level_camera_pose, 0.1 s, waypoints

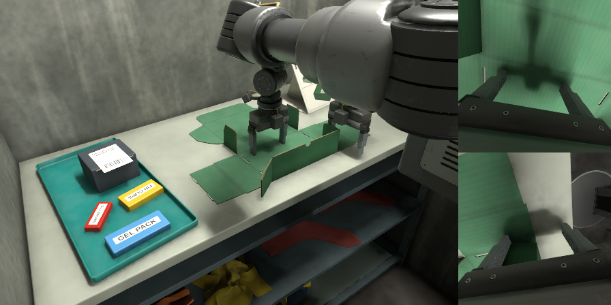R 320 499 812, 1 100 -1, 53 -2 -85, 96. L 96 508 832, -1 100 1, 85 0 53, 100. Base. Camera 523, -2 54 84, 100 4 0
R580625453501600499553498415096 L524627458499600501585500553100 B500500500

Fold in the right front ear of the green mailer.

R570625451501600497554497416096 L524631458500600500585500553100
